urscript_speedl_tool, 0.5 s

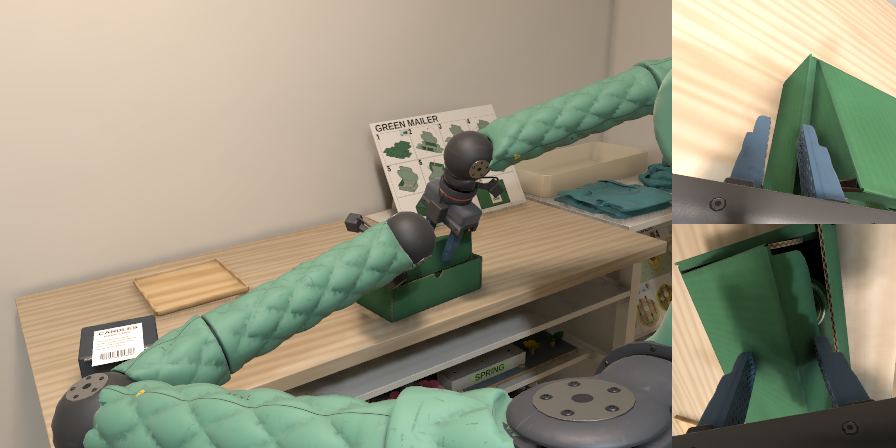R 173 457 1168, -22 92 33, 52 39 -76, 50. L 33 486 1088, -29 63 72, 79 -27 55, 24. Base. Camera 566, -2 33 95, 100 5 0

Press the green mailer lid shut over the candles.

speedl(in_tool([0.000, 0.005, 0.005, -0.02, 0.00, 0.00]), a=5) # right
rq_move(103) # right
speedl(in_tool([0.000, 0.000, 0.000, 0.00, 0.00, 0.00]), a=5) # left
rq_move(199) # left
set_base([0.000, 0.000, 0.000])
